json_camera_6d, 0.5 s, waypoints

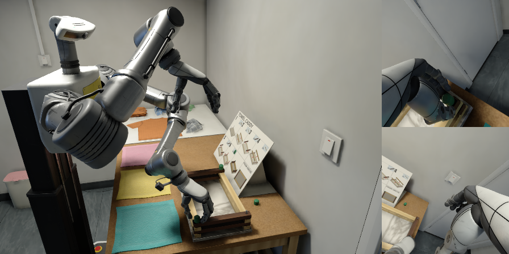R 9 -58 791, 2 92 39, 100 -4 3, 104, tips 9 -10 133, 25 112 135, 7 113 135, -11 113 131. L 21 324 949, 3 92 38, -96 -8 26, 32, tips 15 -26 134, 25 -75 135, 6 -75 136, -11 -75 132. Base. Camera 771, -2 -92 -39
{"right": {"position": [0.009, -0.058, 0.791], "rotation": [-0.042, -0.391, 0.919, 0.999, -0.037, 0.030], "gripper": 0.104, "thumb": [0.009, -0.010, 0.133], "index": [0.025, 0.112, 0.135], "middle": [0.007, 0.113, 0.135], "ring": [-0.011, 0.113, 0.131]}, "left": {"position": [0.021, 0.324, 0.949], "rotation": [-0.267, 0.373, -0.889, -0.963, -0.077, 0.257], "gripper": 0.032, "thumb": [0.015, -0.026, 0.134], "index": [0.025, -0.075, 0.135], "middle": [0.006, -0.075, 0.136], "ring": [-0.011, -0.075, 0.132]}, "base": [0.000, 0.000, 0.000]}

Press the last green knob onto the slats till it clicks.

{"right": {"position": [0.009, -0.058, 0.791], "rotation": [-0.042, -0.391, 0.919, 0.999, -0.036, 0.031], "gripper": 0.104, "thumb": [0.009, -0.010, 0.133], "index": [0.025, 0.112, 0.135], "middle": [0.007, 0.113, 0.135], "ring": [-0.011, 0.113, 0.131]}, "left": {"position": [0.021, 0.270, 0.941], "rotation": [-0.266, 0.374, -0.888, -0.964, -0.077, 0.256], "gripper": 0.032, "thumb": [0.014, -0.026, 0.134], "index": [0.025, -0.075, 0.136], "middle": [0.006, -0.074, 0.136], "ring": [-0.011, -0.075, 0.132]}, "base": [0.000, 0.000, 0.000]}
